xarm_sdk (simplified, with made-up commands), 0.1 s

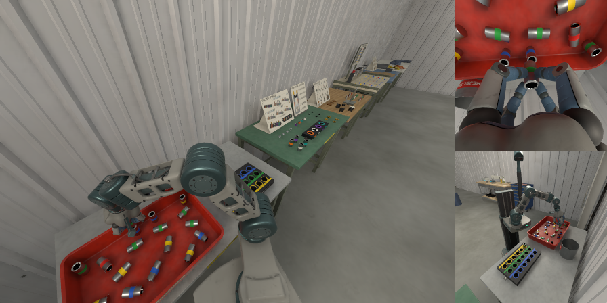R 457 376 969, 29 19 -94, 41 86 30, 25, tips 0 -22 157, 22 0 157, 0 23 158, -22 0 157. Base. Camera 19 130 1561, 72 -31 -63, -39 -92 0
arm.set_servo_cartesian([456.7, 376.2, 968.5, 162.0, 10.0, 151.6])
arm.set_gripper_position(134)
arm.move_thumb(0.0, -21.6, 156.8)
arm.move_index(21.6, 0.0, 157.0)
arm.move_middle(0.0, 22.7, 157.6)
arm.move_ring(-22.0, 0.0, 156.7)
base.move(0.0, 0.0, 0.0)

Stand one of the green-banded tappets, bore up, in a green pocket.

arm.set_servo_cartesian([459.1, 320.8, 979.9, 162.4, 9.6, 151.3])
arm.set_gripper_position(58)
arm.move_thumb(0.0, -7.9, 149.9)
arm.move_index(1.6, 0.0, 147.0)
arm.move_middle(0.0, 0.2, 145.9)
arm.move_ring(-2.4, 0.0, 146.7)
base.move(0.2, 0.0, 0.0)
